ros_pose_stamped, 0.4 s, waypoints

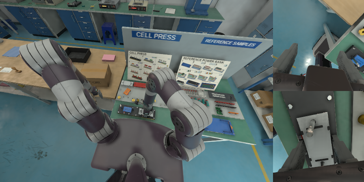R 284 -27 854, 0 -1 -100, 100 -1 0, 61. L 282 392 992, 1 1 -100, 42 -91 0, 94. Base. Camera 9 13 1638, 52 9 -85, 16 -99 0
right_pose: {position: {x: 0.2841, y: -0.0266, z: 0.8540}, orientation: {x: 0.711, y: 0.703, z: -0.004, w: 0.003}}
right_gripper: {position: 0.0611}
left_pose: {position: {x: 0.2818, y: 0.3922, z: 0.9918}, orientation: {x: -0.976, y: -0.217, z: -0.003, w: 0.002}}
left_gripper: {position: 0.0940}
base: {forward: 0.0000, left: 0.0000, turn_left: 0.000}

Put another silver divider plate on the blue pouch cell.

right_pose: {position: {x: 0.2837, y: -0.0265, z: 0.8667}, orientation: {x: 0.711, y: 0.703, z: -0.004, w: 0.003}}
right_gripper: {position: 0.0673}
left_pose: {position: {x: 0.2930, y: 0.3847, z: 0.9868}, orientation: {x: -0.981, y: -0.192, z: -0.003, w: 0.001}}
left_gripper: {position: 0.0680}
base: {forward: 0.0004, left: -0.0003, turn_left: 0.001}
